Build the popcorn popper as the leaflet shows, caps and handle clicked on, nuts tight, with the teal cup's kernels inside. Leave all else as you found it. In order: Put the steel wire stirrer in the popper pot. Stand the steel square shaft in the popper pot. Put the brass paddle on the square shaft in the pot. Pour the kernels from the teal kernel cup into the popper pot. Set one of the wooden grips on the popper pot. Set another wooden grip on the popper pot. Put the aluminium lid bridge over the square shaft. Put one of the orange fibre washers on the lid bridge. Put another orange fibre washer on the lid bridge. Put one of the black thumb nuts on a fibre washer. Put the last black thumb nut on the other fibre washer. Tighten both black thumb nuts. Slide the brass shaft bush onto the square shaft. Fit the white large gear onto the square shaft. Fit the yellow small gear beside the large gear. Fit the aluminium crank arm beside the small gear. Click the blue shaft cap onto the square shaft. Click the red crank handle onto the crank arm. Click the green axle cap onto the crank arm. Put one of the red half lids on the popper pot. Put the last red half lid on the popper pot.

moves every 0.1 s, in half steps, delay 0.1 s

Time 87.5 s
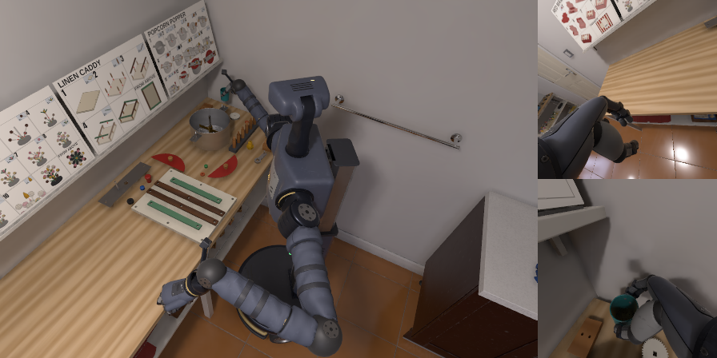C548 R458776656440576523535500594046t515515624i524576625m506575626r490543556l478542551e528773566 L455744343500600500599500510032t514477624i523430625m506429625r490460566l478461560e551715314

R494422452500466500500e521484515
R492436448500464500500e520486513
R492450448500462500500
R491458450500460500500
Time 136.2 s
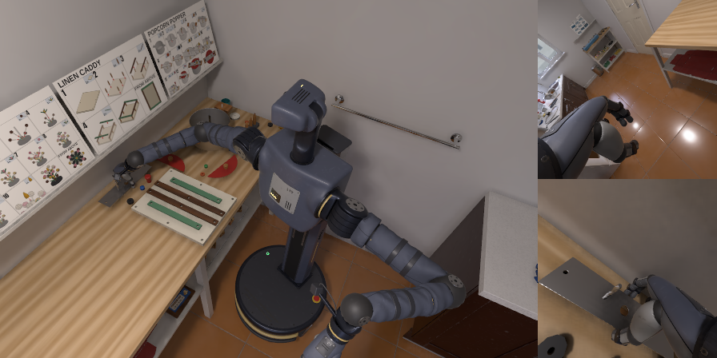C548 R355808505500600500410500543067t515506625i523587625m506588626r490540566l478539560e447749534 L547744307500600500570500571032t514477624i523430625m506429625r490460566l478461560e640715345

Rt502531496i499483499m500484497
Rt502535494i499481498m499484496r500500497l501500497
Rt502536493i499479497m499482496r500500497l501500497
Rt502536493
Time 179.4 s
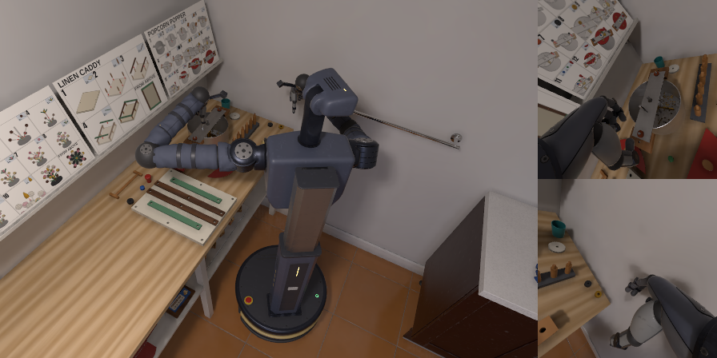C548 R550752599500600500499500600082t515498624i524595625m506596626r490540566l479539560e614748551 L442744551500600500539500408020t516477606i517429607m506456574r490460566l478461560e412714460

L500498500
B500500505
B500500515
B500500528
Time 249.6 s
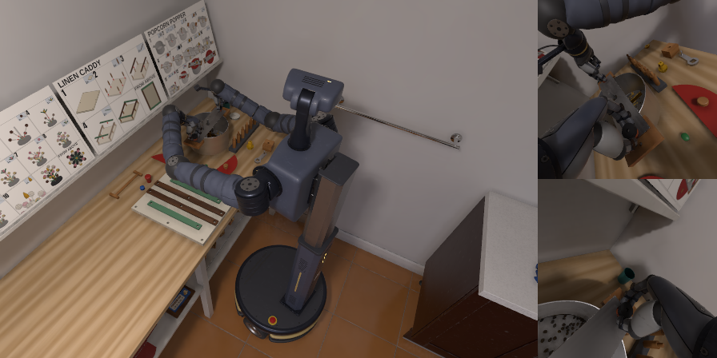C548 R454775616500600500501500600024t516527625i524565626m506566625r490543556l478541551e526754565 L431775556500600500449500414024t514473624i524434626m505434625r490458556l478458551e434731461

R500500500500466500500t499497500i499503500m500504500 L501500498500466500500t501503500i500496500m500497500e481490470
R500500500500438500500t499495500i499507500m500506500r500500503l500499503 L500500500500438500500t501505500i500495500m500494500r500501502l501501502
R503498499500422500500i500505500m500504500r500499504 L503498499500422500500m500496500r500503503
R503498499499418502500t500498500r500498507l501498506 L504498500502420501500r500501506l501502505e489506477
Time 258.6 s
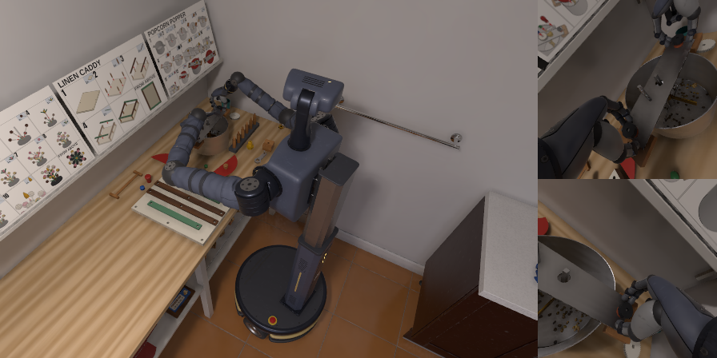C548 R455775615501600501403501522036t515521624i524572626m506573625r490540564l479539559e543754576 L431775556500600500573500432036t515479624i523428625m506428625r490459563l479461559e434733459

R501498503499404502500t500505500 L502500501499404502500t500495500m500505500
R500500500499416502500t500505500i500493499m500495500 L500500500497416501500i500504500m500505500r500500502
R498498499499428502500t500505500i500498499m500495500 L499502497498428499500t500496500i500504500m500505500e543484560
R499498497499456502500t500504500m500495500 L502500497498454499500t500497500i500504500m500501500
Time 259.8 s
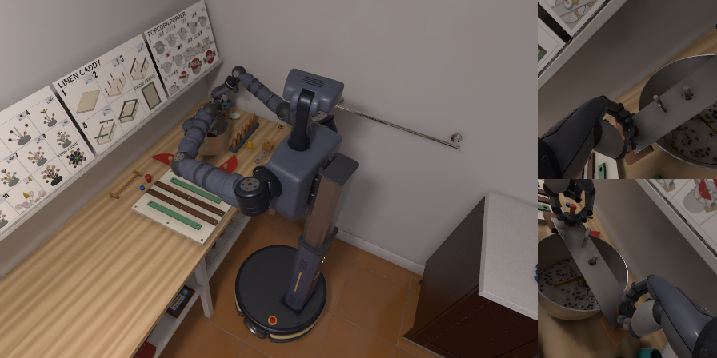C548 R454775616500600500400500506021t515529624i524564625m506565625r490540561l479540555e542751577 L430775556500600499583500445021t516471624i523434625m506436625r490460561l479460556e436732463

R501498498500602500500t503530488i498487496m500485494r500500497l500500498 L503500499501602498500t502474491i499514496m499512495r500500497l500500498e465498439
R501498498499602502500l500500498 L501500498501602498500t502472489i498516495m499514494r500499497l500500498
R500498500502596501500r500501498l500501498 L501498498501596498500l500500498
R500498500500590500500 L501498498501588498500l500499498
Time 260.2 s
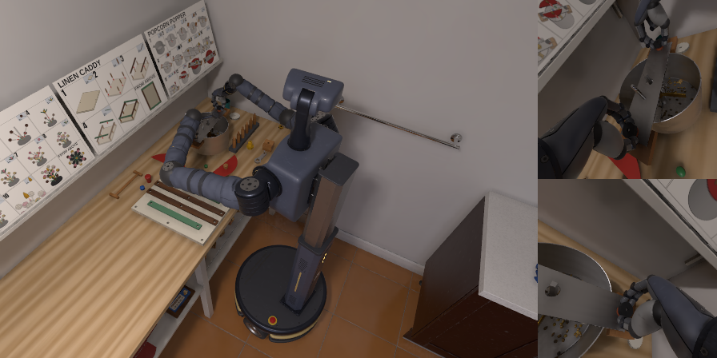C548 R454775616500600500430500571020t515530624i524564625m506566625r491540558l479540553e543757574 L431776556500600499524499403020t516470624i524434625m505436625r491459558l479460553e431732453

R500498500500586500500 L500500500501584498500r499499499
R500498500501586498500t504529488m499484493r499501499l500501499 L500500500500584500500
R500498500499586497500 L501500498500586500500e520494540
R500498500501564498500 L501498498501564498500t499473489i498517494m501512495r500499499l500499499
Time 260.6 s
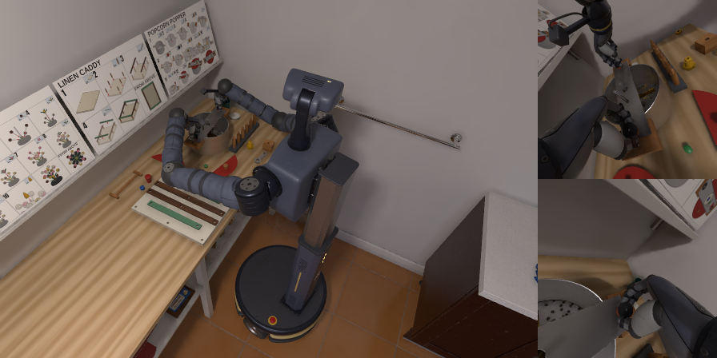C548 R454775616500600500486500599020t514530624i524564625m506566625r490542557l478542551e531755568 L430776556500600500464500407020t518470624i523434625m505437625r490459557l479459552e433732458

R501498498501528498500t505529488r500501499 L501498498503530499500
R503498499500506500500 L504498498
L504498498499502502500
hold
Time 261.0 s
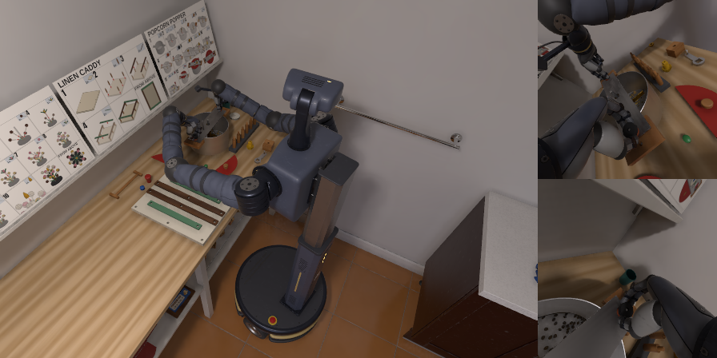C548 R454775616500600500498500600020t513530624i524563625m506566625r490542556l478542551e528754566 L430776556500600501452501412020t518470624i524434625m506437625r490458556l478458551e434732460

R503498499 Lt497473489r500499499
Rt507530488
hold
Rt506527490i498489496m499485494 Lt497475491i498515495m500511496
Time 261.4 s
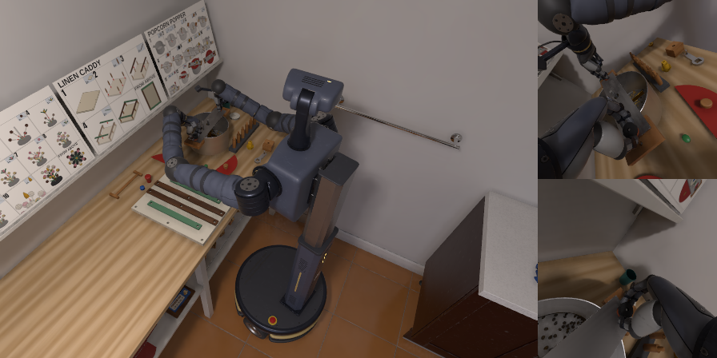C548 R454775616500600500498500600020t514530624i524563625m506566625r490542556l478542551e528754567 L430776556500600500452500413020t518470624i524434625m506437625r490457555l478458551e434732460

R501498498500498500500t502513497i499495499m500493498 L502498497500498500500t498489497i499507498m500505498
R501498498500494500500t499500500i500501500m500501500 L502498497500494500500t500501500i500499500m500499500
R501498498500492500500t500499500i500502500m500502500 L501500498499492502500t500502500i500498500m500499500
R501498498500490500500t500498500i500503500m500503500 L501500498499490502500t500502500i500497500m500498500
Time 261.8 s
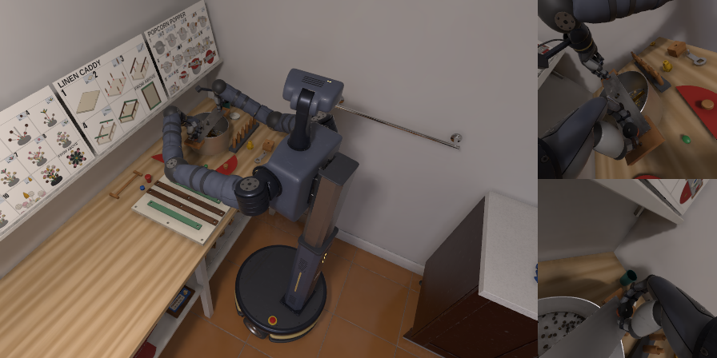C548 R454775616500600500494500600024t514527625i524565625m506568625r490542556l478542551e528755567 L430775556500600500455500411024t518472624i524432625m506435625r490457555l478458551e434732459

R501498498500470500500t500497500i500503500m500503500 L501498498500468500500t500503500i500497500m500497500
R502500501500440500500t500493500i500506500m500505500r500498502l500499501 L501500498500440500500t499506500i500495500m500493500r500501502l500501501
R503500499500422500500t501494500m500503500r500498506l500499503 L503500499500422500500t498505500i500498500m500493500r500502506l501502505
R503498499499416502500t501497500l500499503 L504498500500416500500i500499500m500496500r500501504l500501504e494512480
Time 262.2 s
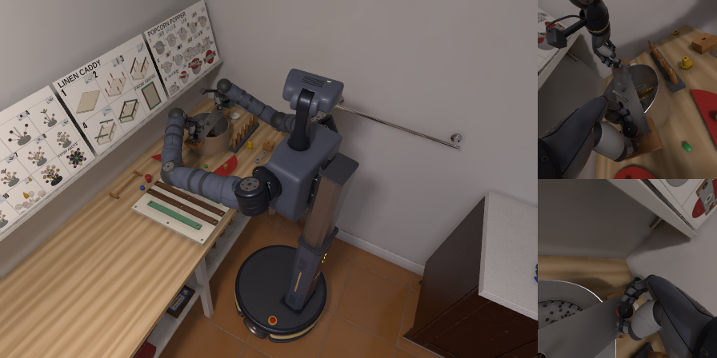C548 R454775615501600501458500591035t514522624i524571625m506572625r490541559l478541552e536757570 L430776556500600500491500400035t517478624i524427625m506428625r490458558l478459553e431731453

R502500501499412502500l501499506 L502498501500412500500r500503504l501502504
R502500501499406502500i499500500r500500502 L499500502500406500500r500501505l501502503
R500500500500400500500t500502500m500499500r500500504l501499504 L499500502500400500500t499500500i500501500m500501500l501501504
R500500500499396502500t500506500i500496500m500495500l500499502 L502500501500396500500t499496500i500505500m500505500r500499504
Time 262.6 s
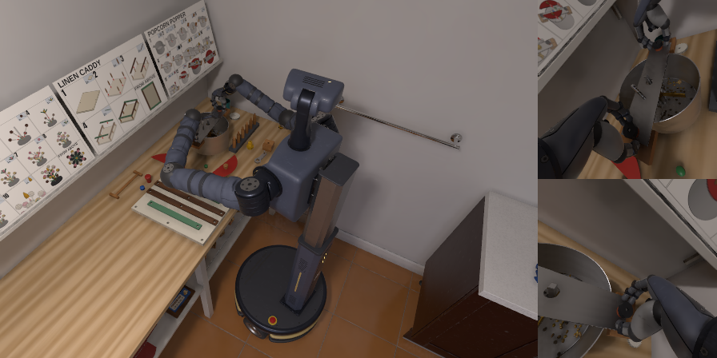C548 R455775615501600501410500544035t515522624i524572625m506572625r490540564l479540558e544755575 L431775556500600500556500417036t516479624i524428625m506427625r490460564l479462558e432733456

R502498501497394501500m500495500 L502500501500392500500i500505500
R501496503499416502500t500505500i500496500m500495500 L500500500499414502500t500496500i500505500m500505500
R498498499498456503500t500504500i500496500m500499500 L500502500499456502500t500497500i500505500m500505500
R499498497499488502500t500502500i500496500 Lt500497500i500505500m500505500
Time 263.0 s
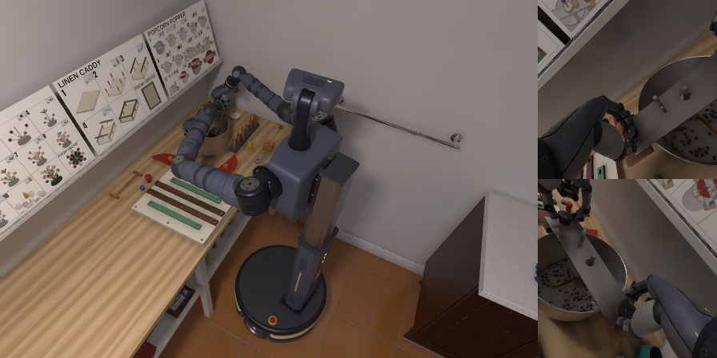C548 R455775616500600500401500489025t515527625i524567625m506567626r490540566l478539559e541748578 L431775557500600501592500460026t515475624i524434625m506433626r490460566l479461559e438734465

R499498497t500499500i500496500 L499500497t500501500i500506500m500505500
R497500498500524500500i500495500e504522490 L501500498498526499500t501500500i500502500m500501500
R498502499500568500500t501506499i499498500m500497499e506558471 L500502500498570499500t501488497i499507497m500505497r500500498l500500499
R501500498500580500500t501515497i499497499m500494498r500500498l500501498 L501500498500580500500t502476493i498512496m500510495r500500497l500500498
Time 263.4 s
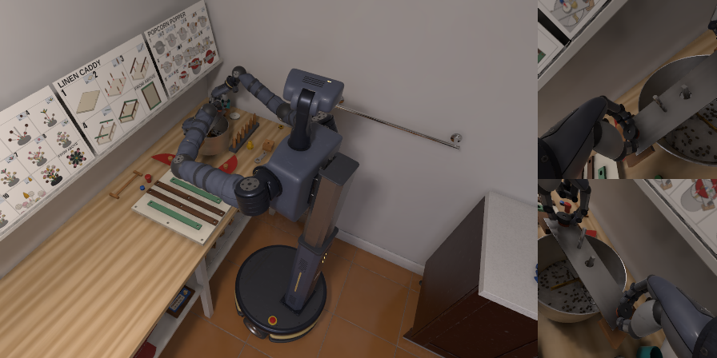C548 R454775615500600500400500509024t515526625i524563626m506567625r490540566l478539559e541753575 L430775557500600500581500442023t516474624i524436626m506437625r490460566l479461559e436734462

R500498500502550501500t502520494i499495498m500492497r500500497l501500497 L502498497502548501500t501468488i497516494m500513494l501500497
Rt505522493i499492497m499489496r500500497l501501497 Lt498471489r500500497
R501498503500502500500t507524492i498491497m499487495r500500497l501501497 Lt496472489i497518493r500500497l501499497
Rt507526490i498490496m499486494r500500497 Lr500500497
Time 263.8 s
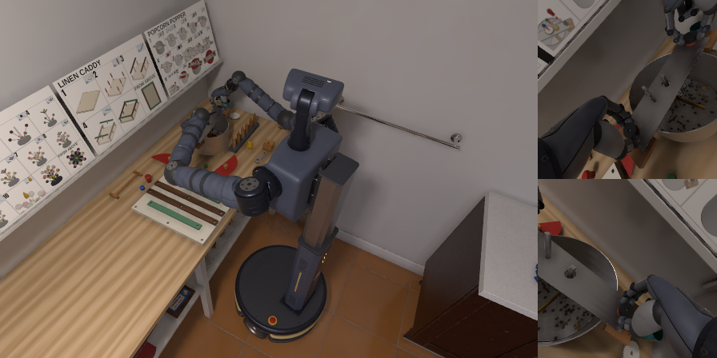C548 R454775615499600500405499530020t512530624i525563625m506567625r490540562l479540556e542757573 L431775556499600500568501426020t520472624i524435626m506438625r490460562l480461556e434734458

Rt507529489i497488496m500484494r500500497l500500498 Lt495472490r500500497l500500498
Rt507530488i497487495m500484493r500500497l500500498 Lt495472489r500500497l500500498
R500498500500530500500t508530488l500500498 L502500501498530499500
R500498500501568498500r500501498l500501498 L503500499498570499500t494472489i497517494m500512495r499499498l500499498e481490470
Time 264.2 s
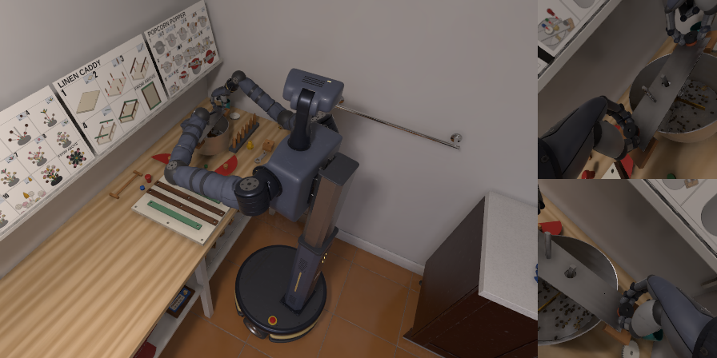C548 R454775616500600500407500538020t513530624i524563625m507567625r490540559l479540553e542757573 L431775557500600500562500421020t519472624i524436625m506438625r491460559l479460553e433734457

R499498497500576500500 L499498497500578500500e479482466
R501498498500546500500 L499498497503546499500
R501498498500516500500t510530488r499501499l500501499 Lt493473489i498518494r500499499l500499499
R502498501
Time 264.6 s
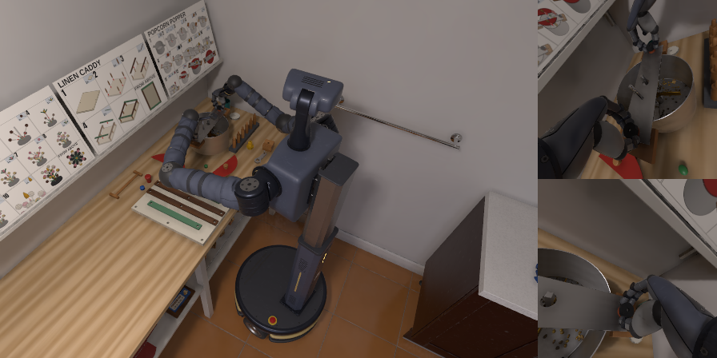C548 R454775615500600500426500567020t511530624i524562625m507567625r490541557l478541552e540760570 L431775557500600500530500405020t519471624i523435626m506438625r490459557l479459552e431732453

hold
Rt511530488r500501499 L501498498500502500500t492473489r500499499
R502498501500522500500 L502500497500524500500e496492495
R500498500500556500500 L502500497500556500500
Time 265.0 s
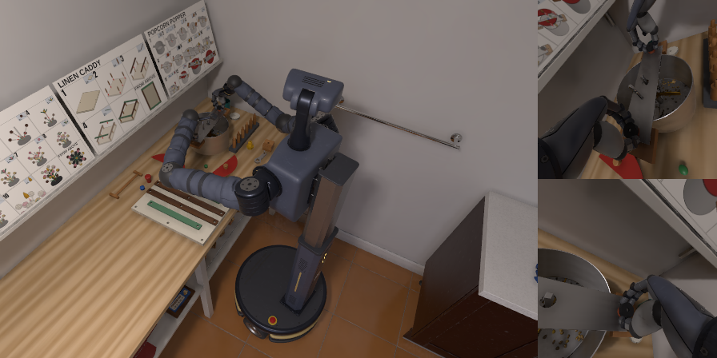C548 R454775616500600500430500571020t512530624i524562625m507567625r490542556l478542551e539760570 L431775557500600500525500403020t519471624i524435626m506438625r490458556l478459551e430731452

R500498500501576498500 L500500496500576500500t491473489r500499499
R501498498501558498500t512530487 L500500496500558500500
R501498498500526500500 L500498496500526500500t489474489
hold
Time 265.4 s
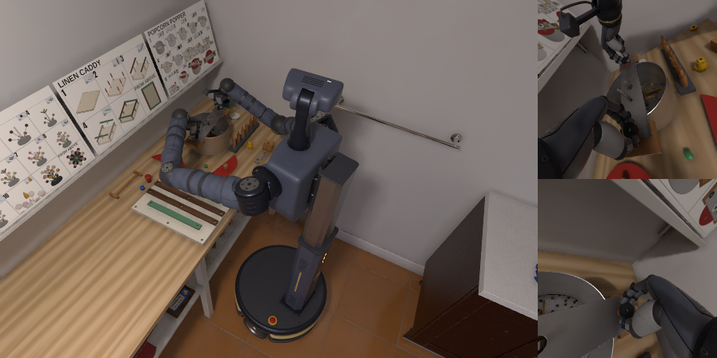C548 R454775615500600500461500592020t511530624i524562624m507567625r490542556l478542551e534760567 L430775557500600501489501401020t520471624i524435626m506437625r490457556l478459551e431732453

R502498501t514531487 L502500497
hold
R502498501501510498500 L502500497498512499500t488473489i498517494
R502498501500540500500t516531487i497488496 L500500496497542501500
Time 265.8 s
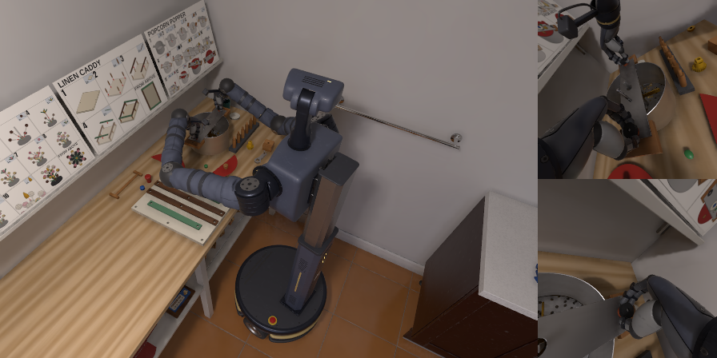C548 R454775615500600500462500592020t511530624i524562624m507567625r490542556l478542551e533760566 L431775557500600501488501401020t519471624i524435626m506437625r490457556l478459551e431732453

R502498501500570500500 L500500496497570501500t487473489
R500498500501570498500 L500500496500572500500
R500498500501542498500 L503500495501544498500
Rt518532487m498483493
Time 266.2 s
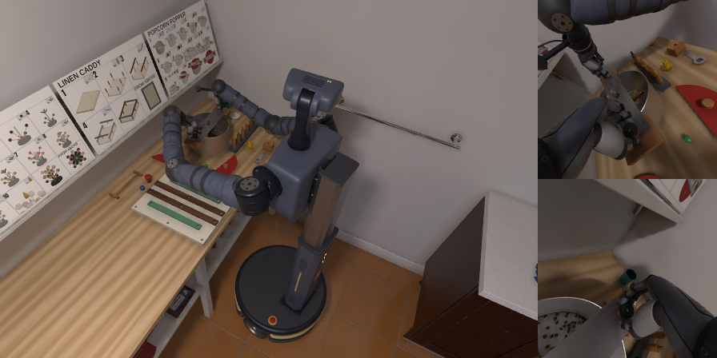C548 R454775615500600500501500600020t510529624i524561624m507567625r490542556l478542551e525757563 L430775557500600501449501414019t520471624i524435626m505437625r490457556l478459551e435732460

hold
hold
R502498501500498500500t512520494i498493498m500490496
R502498501500494500500t502503500i500499500m501498500
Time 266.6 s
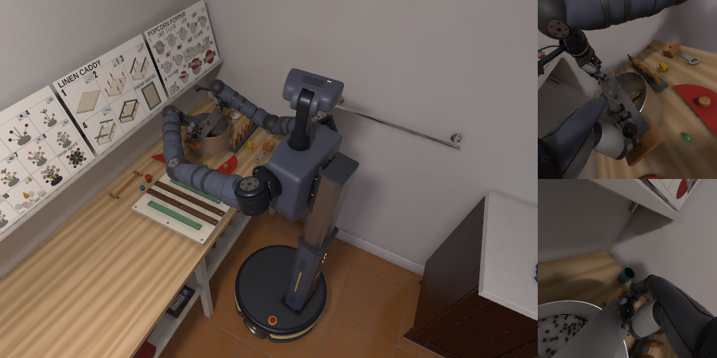C548 R454775615500600500503500600020t510529624i524561624m506567625r490542556l478542551e524756562 L430775557500600501448501415019t520470624i524435626m505437625r490457556l478459551e435732461

R502498501500492500500t500499500i500501500m501501500
R500498500500486500500t501498500i500503500m500503500
R501500498500456500500t502498500i500504500m500504500
R501500498500420500500t503494500i500507500m500506500r500499501l500499501
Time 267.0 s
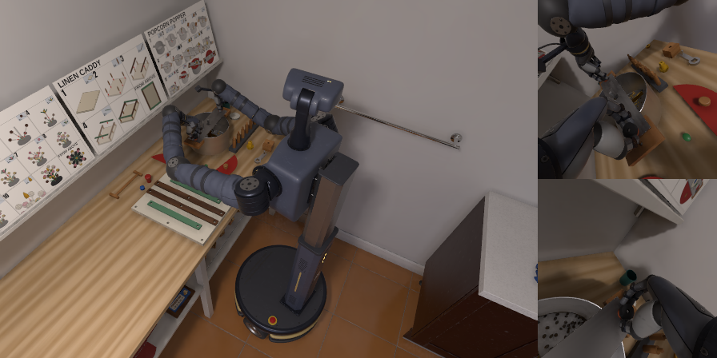C548 R454775616500600500492500600026t508526624i525563625m506569625r490542556l478542551e525757563 L430775557500600501448501415019t520471624i524435626m505437625r490457556l478459551e435732461

R503500499499396502500t505494500i500507501m500504500r500497503l500500503
R504498498499386502500t504496500i499506501m500501500r500498506l500499504
R504496498499382502500t503499500m500499500l501497504
R502498497499380502500t502506500i499495500m500496500r500500507l501498506
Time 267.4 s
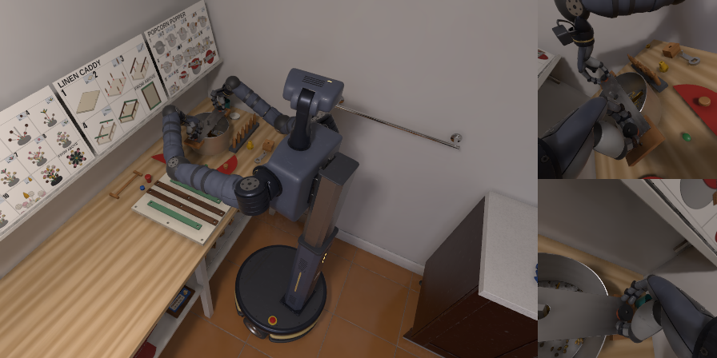C548 R455775616501600500419501559037t514520624i524571626m506573625r490540561l478540555e540760571 L430775557500600501448501415019t520471624i524436626m505437625r490457556l478459551e435732461

R501498498499382502500m500495500
R501496498499390502500t501505500i500494500m500495500
R500494500498428503500t500499500i500495500m500495500
R498496499500470504500t498499500i500495500m500495500
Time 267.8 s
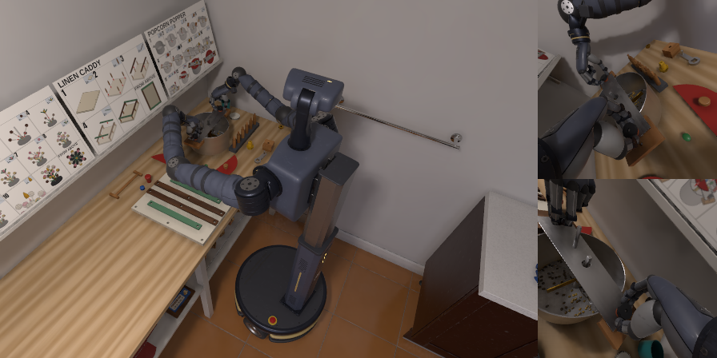C548 R455775616500600500400500490027t516523625i524564626m506567625r490540566l479539560e538750576 L430775557500600501448501415019t520471624i524436626m505437625r490457556l478459551e435732461

Ri500494500m500495500
R499498497500504500500i500496500m500495500
R501500498498542499500i500500499m500495500
R501500498501582498500i500500499m500494500
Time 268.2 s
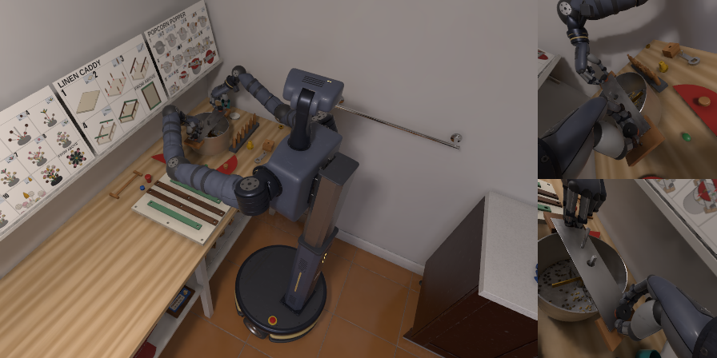C548 R454775616500600500400500499025t515521625i524561626m506561626r490540566l479539560e539752575 L430775557500600501448501415019t520471624i524436626m505437625r490457556l478459551e435732461

R502498497502570501500m500497500
R500498496501530503500t502513497i499493498m499495497r500500499l500500499
Rt504526493i498488496m499490494r500500497l500500497 L502500497
Rt505530491i498488496m499488493l501500497
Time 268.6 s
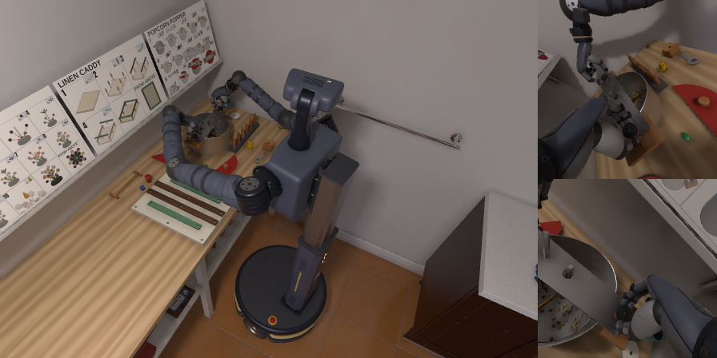C548 R455775616499600500405499530022t514522624i524558625m506559625r490540565l478539559e542757574 L430775556500600501448501415019t519471624i525436626m505437625r490457556l478459551e435732461

R498498499500500500500r500500497
R498498499501526498500t505531491i498488496m499487494r500500497l501501498
R498498499499572497500t505534489i497487495m499486493r500500497l500500498
R498498499500580500500i497487495r500500497l500500498
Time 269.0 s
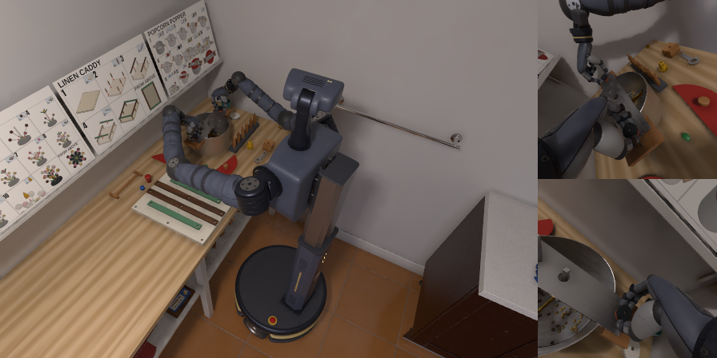C548 R455775615500600500414500551020t510524624i524557625m505560625r490540561l479540555e541758572 L430775556500600501448501415019t519471624i525436626m505437625r490457556l478459551e435732461

R498498499502546501500t510533488m500485492r500500497l500500498
Rt515533489m500484492l500501498
Rt518533489r500501498l500501498
hold
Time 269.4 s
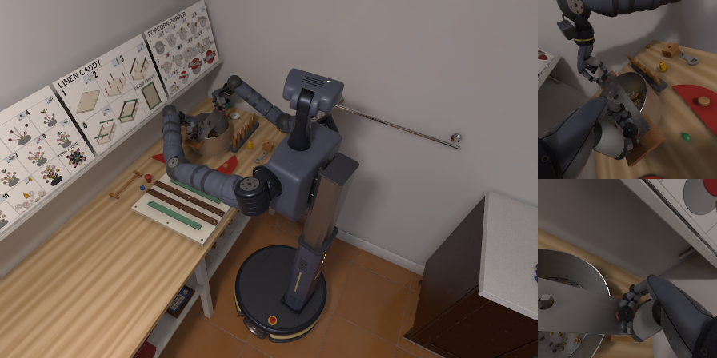C548 R454775615500600500426499567019t505524624i524556624m507560625r490540558l478541553e540760571 L430775556500600501448501415019t519471624i525436626m505437625r490457556l478459551e435732461

R500498500500528500500t519533488r500501498l500501498
R500498500500574500500
R500498500500580500500t521533488i497488495m498483491r500501499
R498498496501546498500 Li498515494
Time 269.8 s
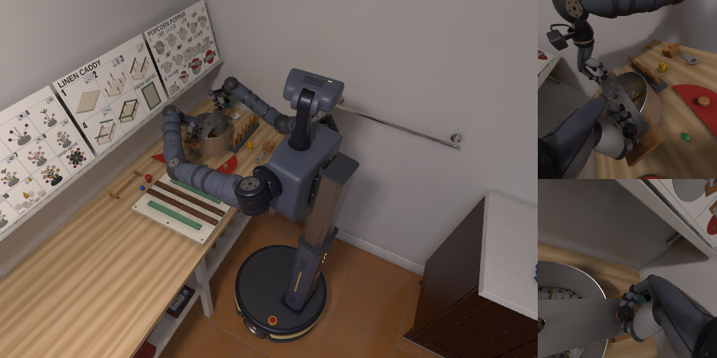C548 R455775616499600500455500589016t502526622i523555624m506560625r490541557l478542551e535760567 L430775556500600501448501415019t519471624i525436626m505438625r490457556l478459551e435732461

R498496496501516498500t527532488r500502499
R498496499
hold
R497496498500500500500t520524494i498492497m501489495 L502498497500502500500t491480493i498510497m501509496
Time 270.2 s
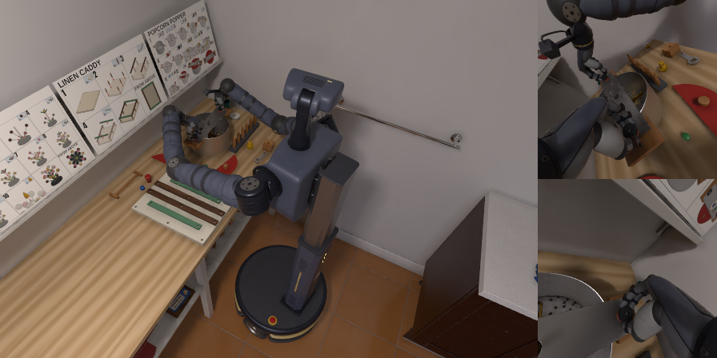C548 R455775616500600501461499592016t502526623i523555624m505559625r490543556l478542551e534760567 L430775556500600501448501415019t519471624i525436625m505438625r490457556l478459551e435732461

R497496498500490500500t506507500i500498499m500497499 L504498498498492499500t497494498i499503499m500503499
R498496499500482500500t500499500i500501500m499501500r500499500 L504500498498482499500t500501500i500499500m500499500
R499498497500484500500t500498500i500502500m499502500 L504500498500484500500t499502500i500498500m500498500e490496486
R501498498500490500500t501498500i500504500m500504500 L502500497500490500500t499503500i500497500m500497500
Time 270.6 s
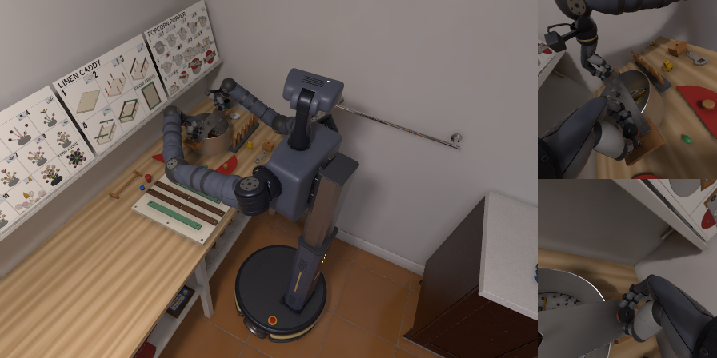C548 R454775616500600501452499588020t500523623i523556624m504560625r490542556l478542551e535760567 L430775556500600500456500410023t520473624i525435625m505436625r490457556l478459551e434733460

Rt502497500i500505500m500505500r500500501 Lt500504500i500496500m500495500r500500501
R500498500500498500500t509491501i500515501m500512500r500500503l500499501 L501500498500498500500t498507500i500492500m501490499r500501502l501502503
Rt511494501i500514501m501510500r500499503l501498505 Lt497506500i499493500m501491500r500502506l500502505
Rt510499501r500499506l500499504 Li499496500m501495500r500501504l500501504
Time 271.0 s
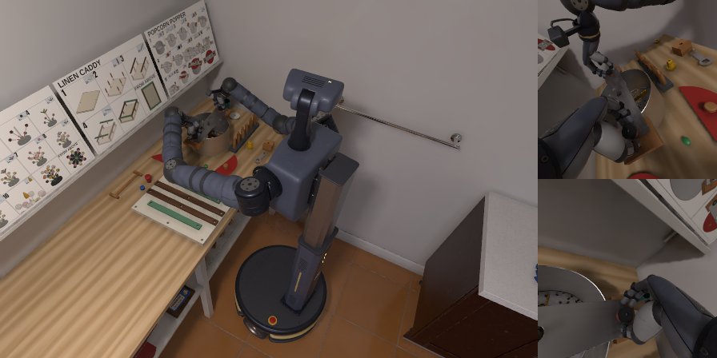C548 R454775616500600501449499586040t508516624i523570625m505572625r491541558l478540553e536760568 L431775556500600500459500409038t518480624i525427625m506426625r490458559l479460554e433732458

Rl500499503 Lt498501500r500503504l500500502
Rt503503500i500501500m501501500l501498503 Lm500501500r500502503l500500502
Rt502502500r499500502 Lt499500500r500501503
Rr499500502l500500502 Ll500500502
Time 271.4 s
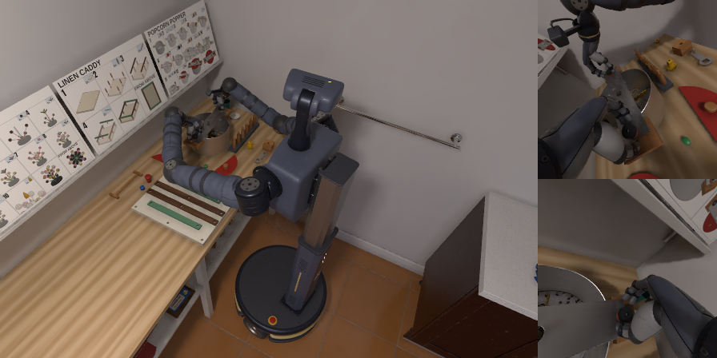C548 R454775616500600501449499586040t514519624i523574625m506574625r490541564l479538557e536760568 L431775556500600500459500409040t516481624i524426625m506426625r490461564l478461557e433732458

R500502500r500500502l500500501 Lr500500502
Rr500500502l500500501 Lr500500502l501500502
Ri500501500l500500501 Lr500499501
Rl500501501 Lr500499501
hold
